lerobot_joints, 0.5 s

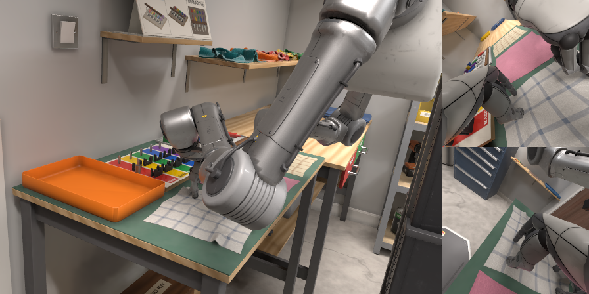R joints 9 23 -68 122 28 -64 -16, 290 59 17, 0 4 -100, 0 100 4, 22, tips 14 24 134, 17 79 136, 7 47 80, -11 44 71. L joints 14 27 -43 111 53 -70 -39, 440 55 16, 0 -2 -100, 0 100 -2, 19, tips 15 -27 134, 16 -78 135, 7 -47 80, -11 -43 71. Torso joints 857. Base. Camera 12 886 434, 40 -87 -29, -89 -45 11
{"right_j1.pos": 9.4, "right_j2.pos": 23.1, "right_j3.pos": -67.5, "right_j4.pos": 121.5, "right_j5.pos": 27.7, "right_j6.pos": -64.3, "right_j7.pos": -15.9, "right_grip.pos": 22, "right_thumb_x.pos": 14.2, "right_thumb_y.pos": 24.2, "right_thumb_z.pos": 134.2, "right_index_x.pos": 16.8, "right_index_y.pos": 78.9, "right_index_z.pos": 135.7, "right_middle_x.pos": 6.9, "right_middle_y.pos": 46.8, "right_middle_z.pos": 80.2, "right_ring_x.pos": -10.8, "right_ring_y.pos": 43.6, "right_ring_z.pos": 70.9, "left_j1.pos": 14.4, "left_j2.pos": 26.8, "left_j3.pos": -43.2, "left_j4.pos": 111.2, "left_j5.pos": 53.2, "left_j6.pos": -70.4, "left_j7.pos": -39.1, "left_grip.pos": 19, "left_thumb_x.pos": 14.7, "left_thumb_y.pos": -27.0, "left_thumb_z.pos": 133.6, "left_index_x.pos": 16.2, "left_index_y.pos": -77.9, "left_index_z.pos": 135.2, "left_middle_x.pos": 6.8, "left_middle_y.pos": -46.9, "left_middle_z.pos": 80.3, "left_ring_x.pos": -10.7, "left_ring_y.pos": -43.4, "left_ring_z.pos": 71.4, "t1.pos": 857.5, "forward.pos": 0.0, "left.pos": 0.0, "turn_left.pos": 0.0}

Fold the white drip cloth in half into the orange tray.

{"right_j1.pos": 9.7, "right_j2.pos": 22.7, "right_j3.pos": -67.7, "right_j4.pos": 121.8, "right_j5.pos": 27.1, "right_j6.pos": -65.8, "right_j7.pos": -15.2, "right_grip.pos": 38, "right_thumb_x.pos": 11.8, "right_thumb_y.pos": 7.3, "right_thumb_z.pos": 134.1, "right_index_x.pos": 16.7, "right_index_y.pos": 78.8, "right_index_z.pos": 135.7, "right_middle_x.pos": 6.1, "right_middle_y.pos": 47.0, "right_middle_z.pos": 79.9, "right_ring_x.pos": -10.8, "right_ring_y.pos": 43.8, "right_ring_z.pos": 70.4, "left_j1.pos": 14.7, "left_j2.pos": 27.1, "left_j3.pos": -43.4, "left_j4.pos": 112.3, "left_j5.pos": 52.5, "left_j6.pos": -71.5, "left_j7.pos": -37.9, "left_grip.pos": 23, "left_thumb_x.pos": 13.7, "left_thumb_y.pos": -22.6, "left_thumb_z.pos": 133.5, "left_index_x.pos": 16.2, "left_index_y.pos": -79.2, "left_index_z.pos": 135.2, "left_middle_x.pos": 6.7, "left_middle_y.pos": -46.8, "left_middle_z.pos": 80.3, "left_ring_x.pos": -10.7, "left_ring_y.pos": -43.6, "left_ring_z.pos": 71.9, "t1.pos": 857.2, "forward.pos": 0.0, "left.pos": 0.0, "turn_left.pos": 0.0}
